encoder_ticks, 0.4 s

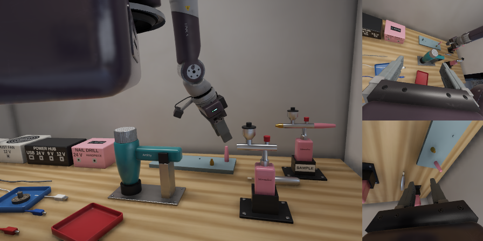R joints 26 38 48 82 61 -21 -2, 415 -441 999, 18 -45 -88, 98 9 16, 39. L joints 18 -11 51 133 -75 -53 -147, 328 93 1212, 49 -65 -58, -56 -75 35, 94. Torso joints 930. Base. Camera -228 -229 1177, 97 -13 -19, -14 -99 -6
2343,2485,2588,2986,2744,1804,2026,39,2250,1924,2631,3565,1197,1448,377,94,930,0,0,2048

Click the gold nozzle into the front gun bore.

2230,2657,2561,2870,2705,1681,1913,39,2251,1925,2632,3564,1196,1447,377,94,930,0,0,2048
